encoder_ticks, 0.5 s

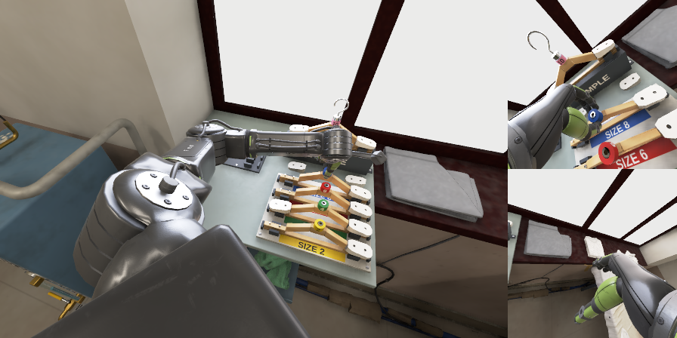R joints 94 27 -64 87 -120 97 -128, 579 -114 399, 0 0 -100, 100 0 0, 96, tips 15 -12 123, 21 106 124, 4 106 125, -13 107 122, -28 104 102. L joints 47 49 -56 100 27 -86 78, 538 312 106, 1 0 -100, -82 -58 -1, 21, tips 14 -28 124, 24 -65 126, 6 -63 125, -10 -43 56, -22 -42 51. Torso joints 469. Base. Head 54 48. Camera 71 65 640, 39 54 -74, 81 -59 0
3118,2356,1314,3040,687,3146,588,96,15,-12,123,21,106,124,4,106,125,-13,107,122,-28,104,102,2588,2603,1412,3191,2357,1073,2935,21,14,-28,124,24,-65,126,6,-63,125,-10,-43,56,-22,-42,51,469,0,0,2048,2663,2591

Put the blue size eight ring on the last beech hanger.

3118,2357,1315,3040,687,3146,588,96,15,-12,123,21,106,124,4,106,125,-13,107,122,-28,104,102,2601,2604,1421,3200,2369,1055,2927,48,15,-15,124,24,-79,126,6,-78,125,-10,-41,62,-21,-40,57,469,0,0,2048,2663,2591
